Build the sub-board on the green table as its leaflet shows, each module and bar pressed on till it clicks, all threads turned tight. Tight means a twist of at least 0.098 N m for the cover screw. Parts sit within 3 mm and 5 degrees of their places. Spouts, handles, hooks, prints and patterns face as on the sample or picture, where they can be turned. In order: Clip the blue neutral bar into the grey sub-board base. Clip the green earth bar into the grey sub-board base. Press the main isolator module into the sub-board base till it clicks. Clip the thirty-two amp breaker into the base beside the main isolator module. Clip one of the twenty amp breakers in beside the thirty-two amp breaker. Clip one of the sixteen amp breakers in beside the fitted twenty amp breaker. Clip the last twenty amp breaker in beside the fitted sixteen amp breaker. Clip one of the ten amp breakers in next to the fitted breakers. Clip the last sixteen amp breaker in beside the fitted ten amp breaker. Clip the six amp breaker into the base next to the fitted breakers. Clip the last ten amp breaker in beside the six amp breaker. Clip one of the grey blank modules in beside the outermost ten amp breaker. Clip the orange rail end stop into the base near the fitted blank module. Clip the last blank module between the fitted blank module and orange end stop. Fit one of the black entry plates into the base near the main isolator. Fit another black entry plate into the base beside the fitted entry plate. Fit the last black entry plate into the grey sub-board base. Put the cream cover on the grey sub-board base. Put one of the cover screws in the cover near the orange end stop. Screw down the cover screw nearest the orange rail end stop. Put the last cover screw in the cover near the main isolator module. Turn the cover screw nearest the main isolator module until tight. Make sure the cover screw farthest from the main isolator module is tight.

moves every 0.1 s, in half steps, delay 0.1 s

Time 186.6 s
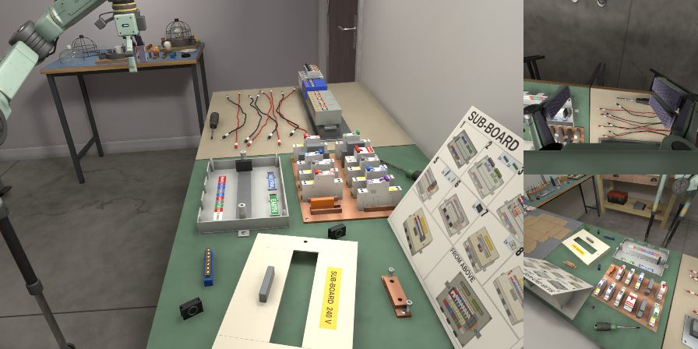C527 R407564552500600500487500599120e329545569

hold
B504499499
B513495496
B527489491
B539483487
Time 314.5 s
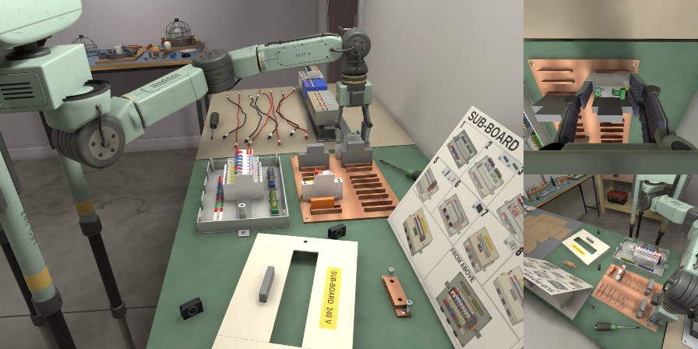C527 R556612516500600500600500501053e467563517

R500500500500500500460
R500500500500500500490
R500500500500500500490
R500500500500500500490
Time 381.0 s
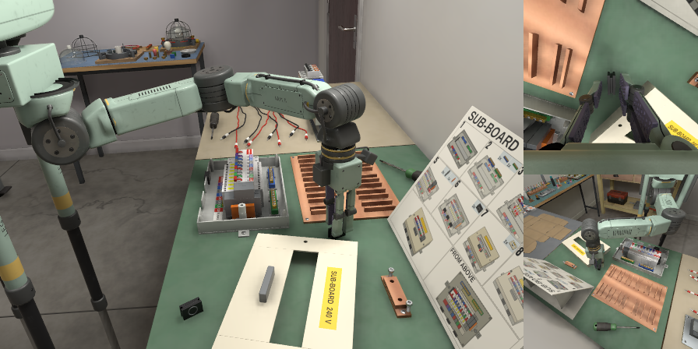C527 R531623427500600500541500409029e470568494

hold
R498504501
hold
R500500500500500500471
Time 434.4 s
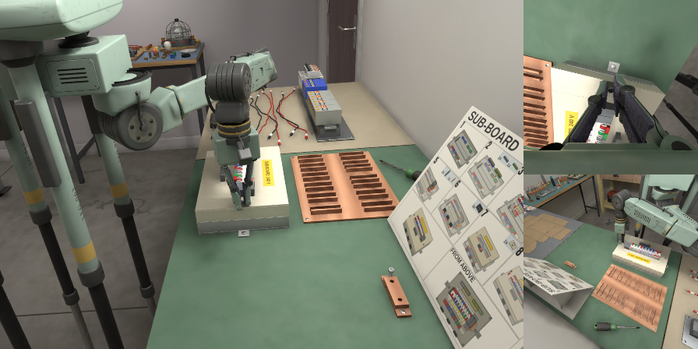C527 R483610438501600500401500484009e495567526

R500500503500512500500
R500500503
hold
hold
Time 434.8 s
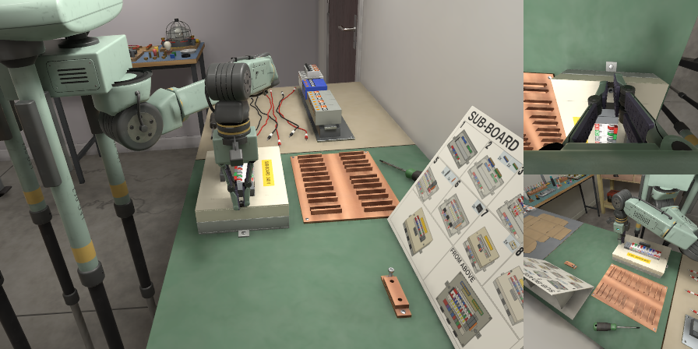C527 R483610438500600499400500493009e495568526

R500500503501500502510
R500500503501500502507
R501500502500498500500
R500500500
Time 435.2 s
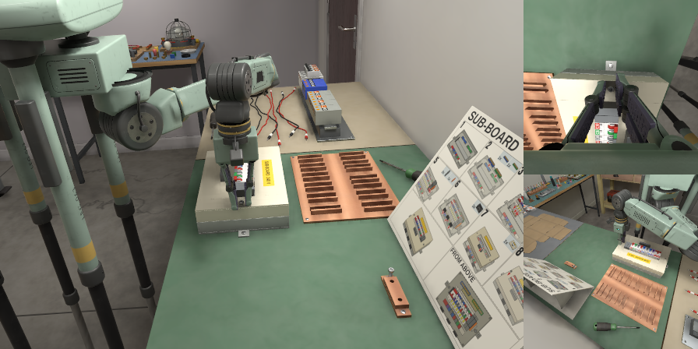C527 R483610438500600500400500493016e495569526

R500500500500490500500
R502500499500472500500e494480502
R503500500502444499500
R504500502502412499500e485456513
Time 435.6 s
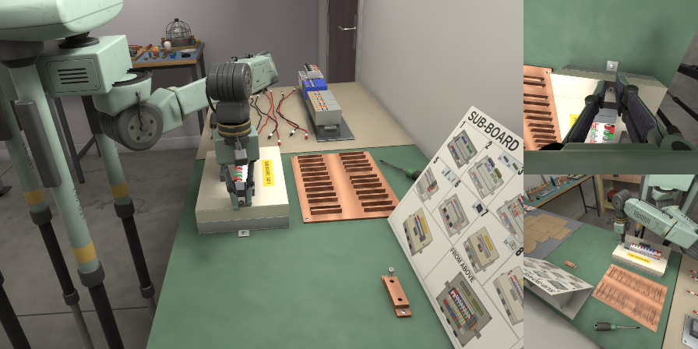C527 R483610438500600500404500473016e494565526

R505500503500390500500
R505500506500384500500e475448514
R504500505500380500500e471440515
R502498506500382500500
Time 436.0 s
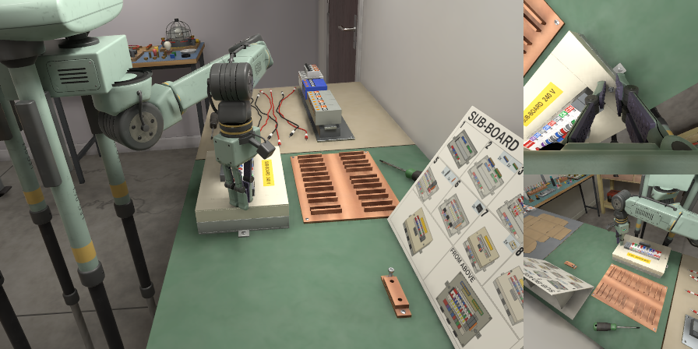C527 R484610439500600500453500412016e489554529

R501498507500378500500e468444509
R501500507500380500500e481474509
R498500507500380500500e488490508
R497500505500380500500e495502507
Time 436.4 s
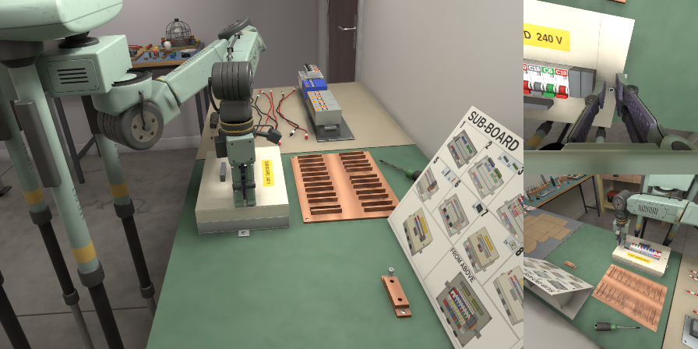C527 R484610440500600500538500407016e485547531

R495500504500386500500e492496507
R497500503500398500500e498504504
R497500503502418499500
R498500501500446500500
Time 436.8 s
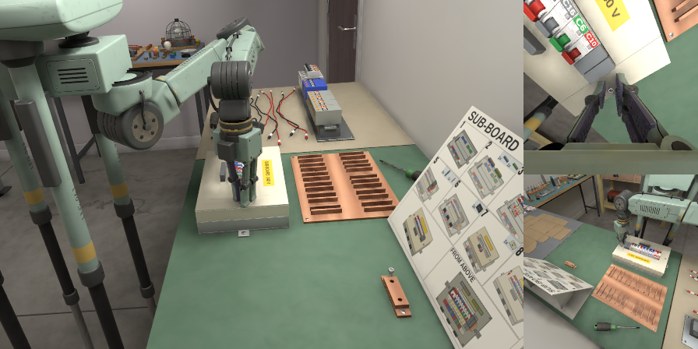C527 R483610441500600500590500456016e484547532

R498500501500468500484
hold
hold
hold
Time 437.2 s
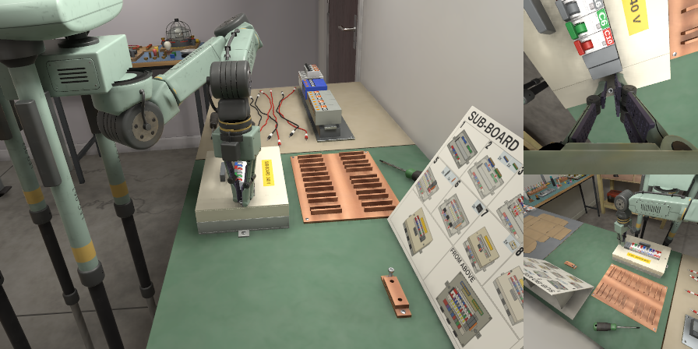C527 R483610441500600500595500469010e483545532

hold
hold
hold
hold
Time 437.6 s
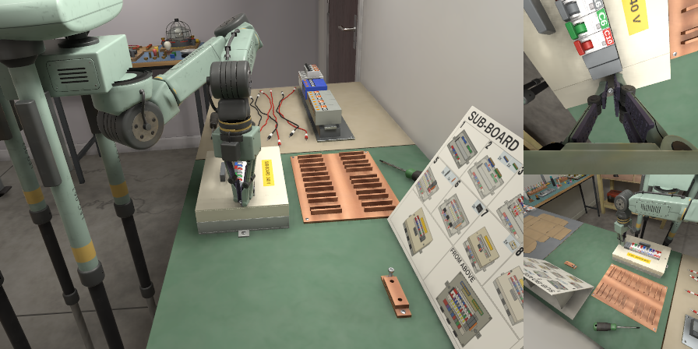C527 R483610441500600500595500469009e483545532

R500500500500510500500
R502500499500528500500
R502500499500556500500
R503500497500586500500e523544496
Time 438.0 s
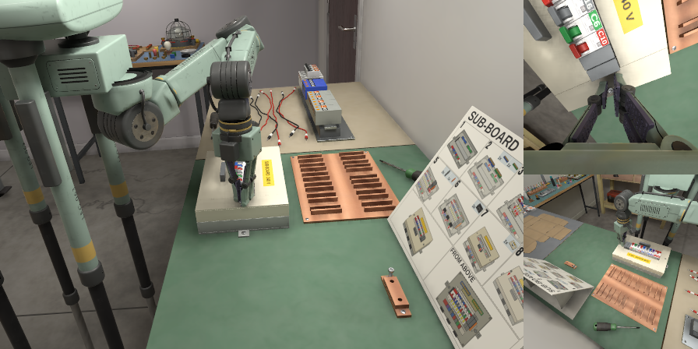C527 R484610441500600500587500450009e485549532

R503500495500608500500
R503500495500618500500e528556489
R500500494498622501500e525556489
R499500493498622501500
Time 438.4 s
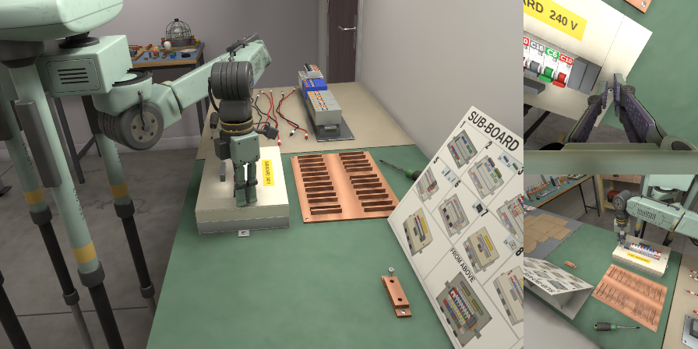C527 R485610440500600500523500403009e490560530

R498500494500620500500e518534490
R496500495500620500500e508510493
R495500497501618502500e505500496
R493500498501620502500e505502496
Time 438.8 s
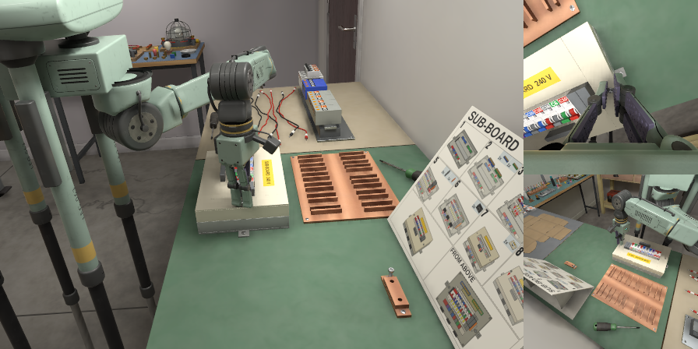C527 R484610438501600500441500419009e493564527

R493500498501614502500e509514492
R493500501501606502500
R494500502501582502500
R497500503501556502500e508522493
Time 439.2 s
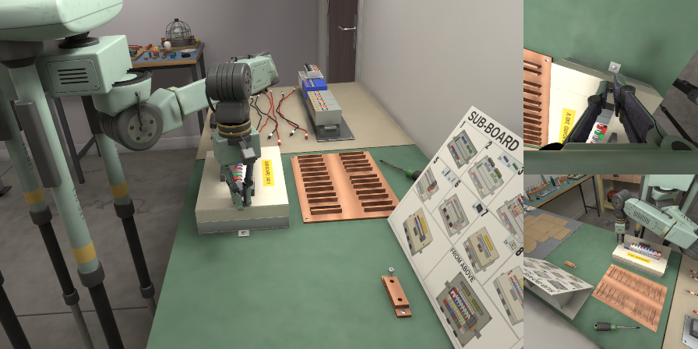C527 R483610438501600500402501479009e495570525

R498500504501530502500
R498500504501512502500
hold
hold
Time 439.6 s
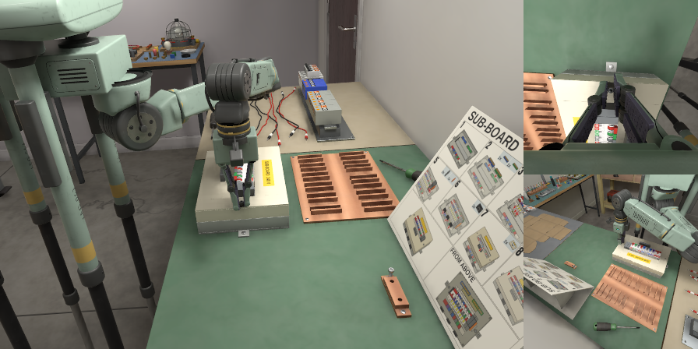C527 R483610438500600499400500493009e496571525

R500500503500500500510
R500500503500500500507
R500500503
R501500502501498502500
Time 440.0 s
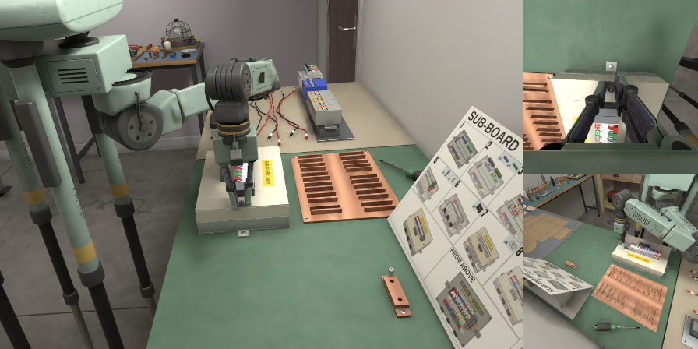C527 R483610438500600499400500494016e495571525

R500500500501488502500
R500500500500472500500
R503500500502446499500e492470507
R505500503502414499500
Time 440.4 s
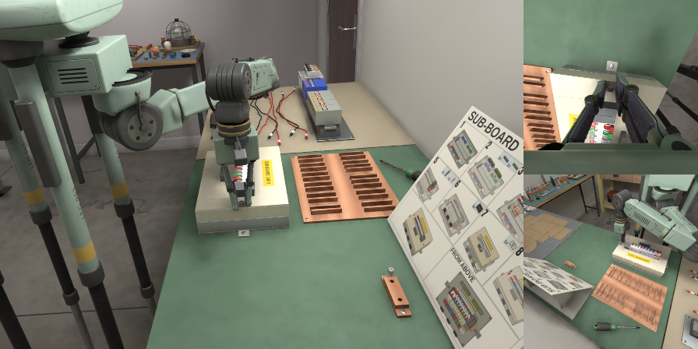C527 R483610438500600500404500474016e495569526

R505500503500390500500e479448513
R505500503500382500500
R505498506500378500500e473444515
R502498506500378500500e471442515
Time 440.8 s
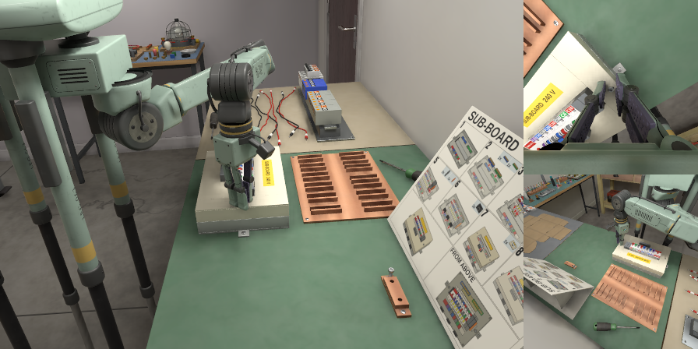C527 R484610439500600500454500411016e491558529

R501500507500380500500
R500500506500378500500e470444511
R500500506500382500500e481472509
R497500505500380500500e485484507
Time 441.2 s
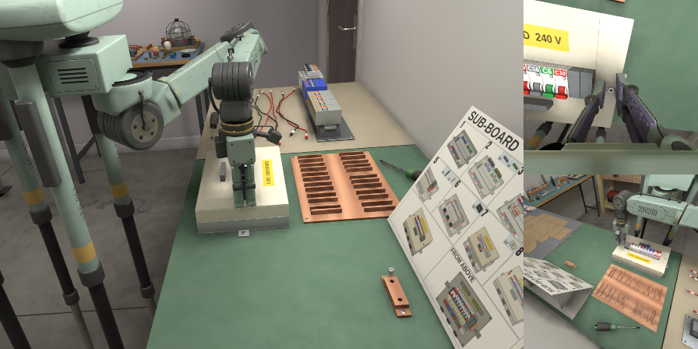C527 R484610440500600500538500407016e485548531

R497500505500386500500e495504507
R495500504502398499500
R497502503500420500500e494494502
R497504503500444500500e503512503
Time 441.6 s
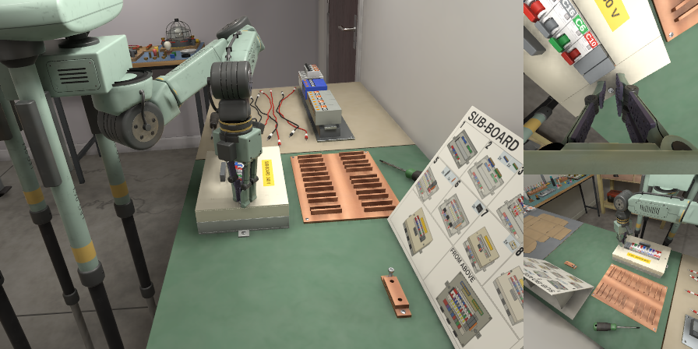C527 R483610441500600500590500456016e483546532

R498504501500468500500e510524502
R500502500500488500500
hold
hold
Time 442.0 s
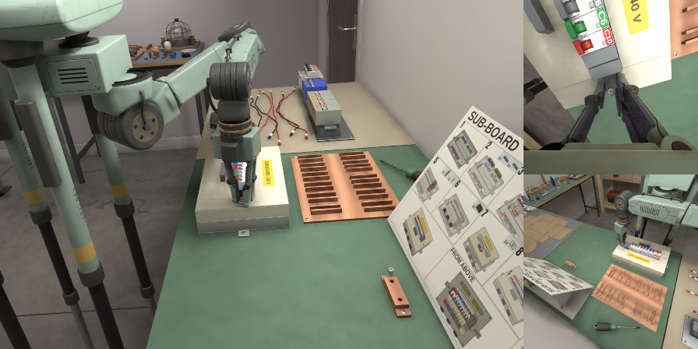C527 R483611441500600500595500469016e484549532

R500500500500500500484
hold
hold
R500500500500504500500
R500500500500520500500
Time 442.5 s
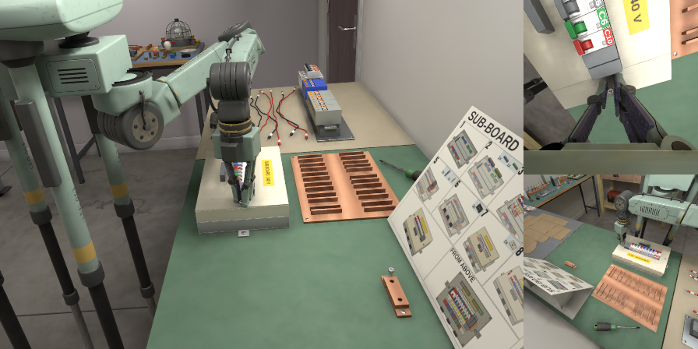C527 R483611441500600500595500469010e484549532

R502500499500540500500
R503500497500572500500e519536494
R505500496500600500500
R503500495500614500500e525550489
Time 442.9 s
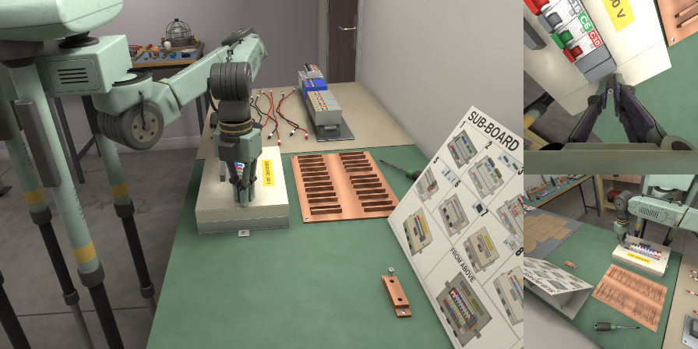C527 R484611441500600500577500436009e488556531

R503500495500620500500
R500500494500618500500e522548486
R499500496498620501500e509518489
R498500494500622503500e508508493
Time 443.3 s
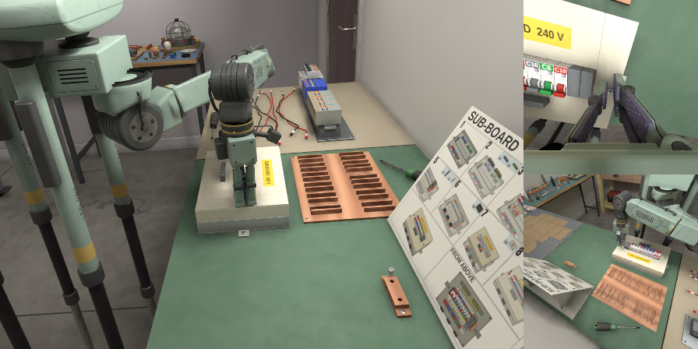C527 R485611440501600500503500400009e492565528

R496500495500622500500e502494496
R495500497500620500500e503498495
R493500498500618500500e500492497
R494500500501610502500e505504496
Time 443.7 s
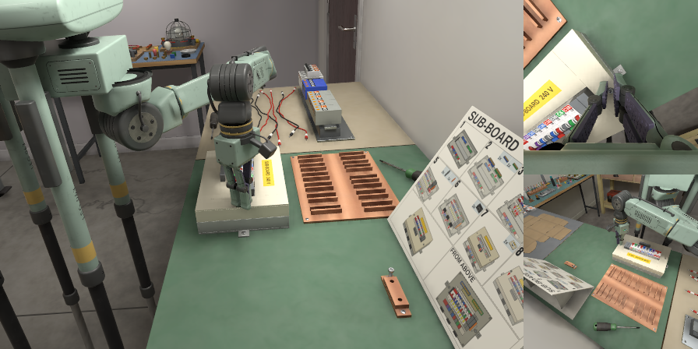C527 R484611438501600500425500434009e493565527

R494500500501594502500
R496500501501568502500
R497500503500542500500
R498500504500520500500e498504501
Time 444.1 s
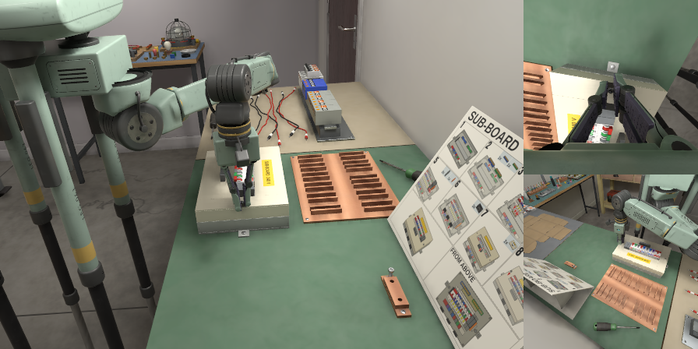C527 R483611438500600500401500488009e495569526

R500500503
hold
hold
R500500503501498502510
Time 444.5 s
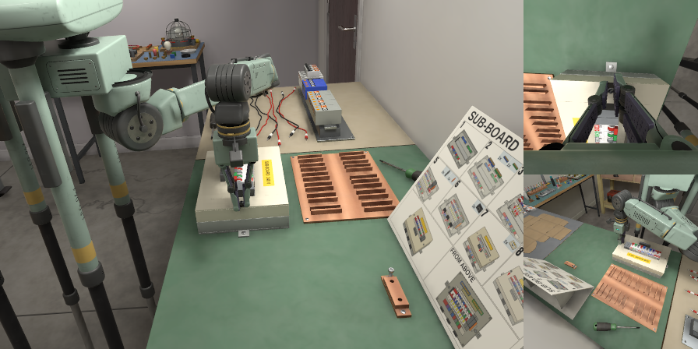C527 R483611438500600499400500494009e495569526

R500500503501498502507
hold
hold
R501500502502492499500
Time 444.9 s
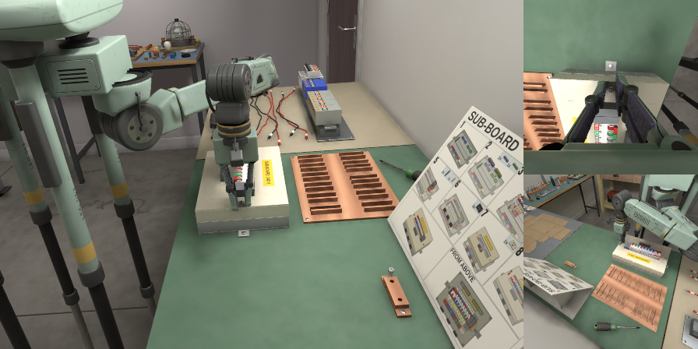C527 R483611438500600500400500493016e495569526

R503500500502476499500
R503500500500450500500
R504498502500420500500e486464512
R505498503500402500500
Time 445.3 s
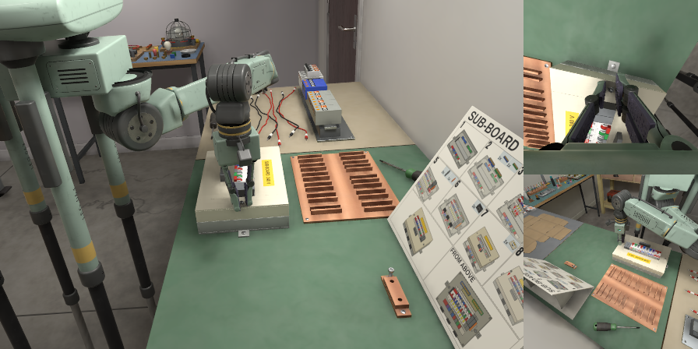C527 R483611438500600500409500460016e493565527

R504500505500394500500e478450514
R504500505500390500500
R504500505500388500500e474448512
R501500504500390500500
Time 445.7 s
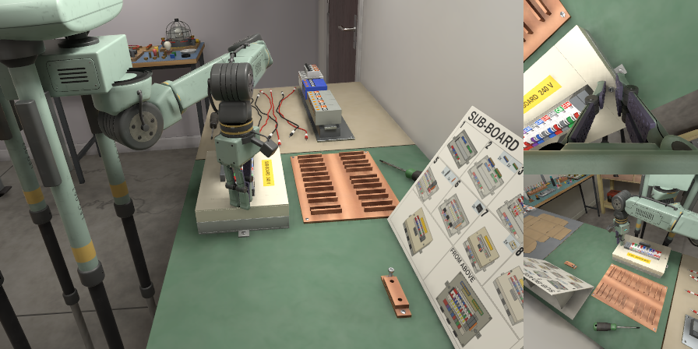C527 R484611439500600500464500407016e489554529

R500500506500390500500e470444508
R500498506500386500500e480470507
R498498507500386500500
R497500505500390500500e494500508
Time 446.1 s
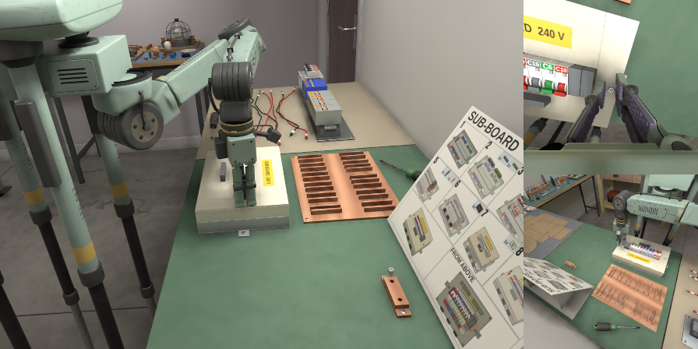C527 R484610440500600500542500409016e484547531

R497500505502388499500e497498503
R495500504500398500500e503512503
R497500503500408500500
R496500501500430500500e496496501
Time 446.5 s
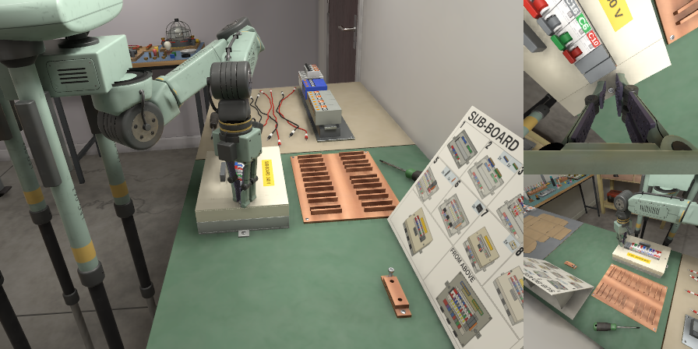C527 R483610441500600500592500461016e484547532

R497500500500452500500e504510499
R498500501500472500484e510524499
hold
hold
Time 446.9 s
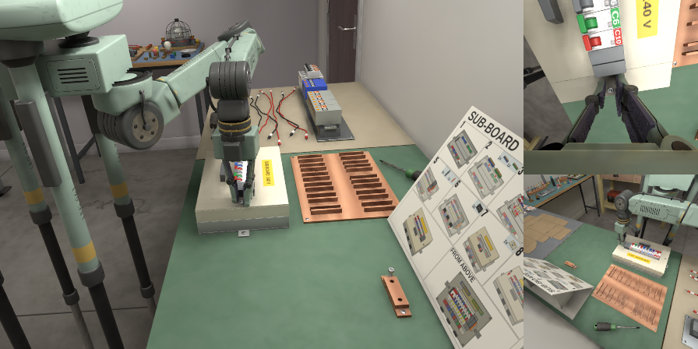C527 R483610441500600500599500485010e484549532

hold
hold
hold
hold
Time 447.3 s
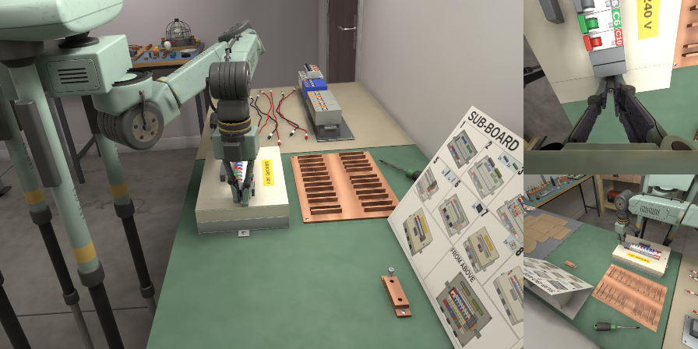C527 R483611441500600500599500484009e484549532

hold
R500500500500508500500
R502500499500524500500
R502500499500548500500
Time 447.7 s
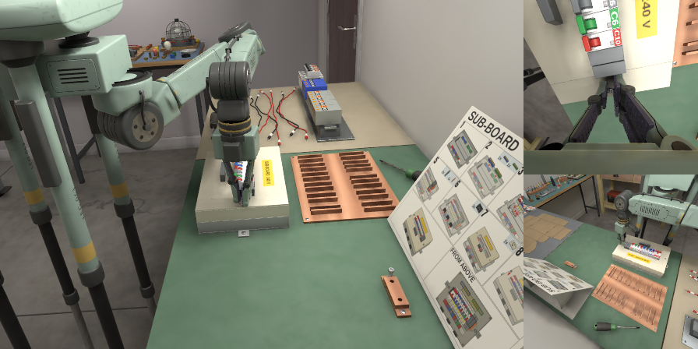C527 R483611441500600500597500477009e485551532

R503500497500578500500e519538494
R505500496500600500500
R503500495498608501500e523552490
R502500496498610501500
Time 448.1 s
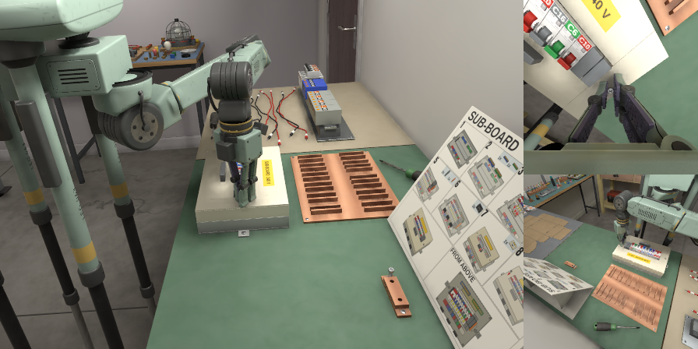C527 R484611441500600500563500423009e490560530

R500500494500612500500e516530488
R500500494500612500500e508506491
R498500494500610500500e505498493
R496500495500612503500e503498495
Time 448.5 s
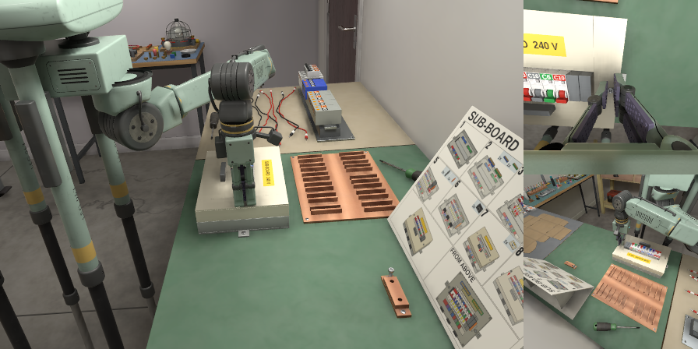C527 R485611439501600500488500401009e492564528

R496500495500612503500e508510493
R495500497500612500500e503500497
R493500498500612500500e506508495
R494500500501606502500e511522491
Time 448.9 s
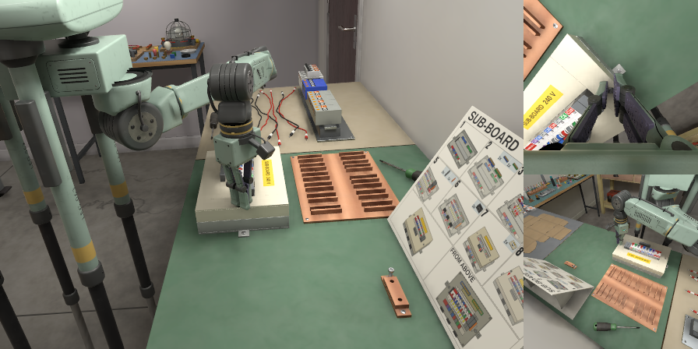C527 R484611438501600500421500439009e493565527

R493500501501594502500
R494500502501572502500
R497500503500546500500e504520499
R498500504501526502500
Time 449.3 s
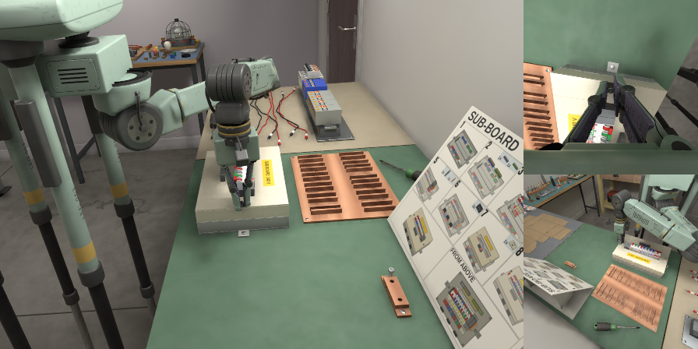C527 R483611438501600499401500488009e496571525

R498500504501512502500
hold
hold
R500500503502498499510
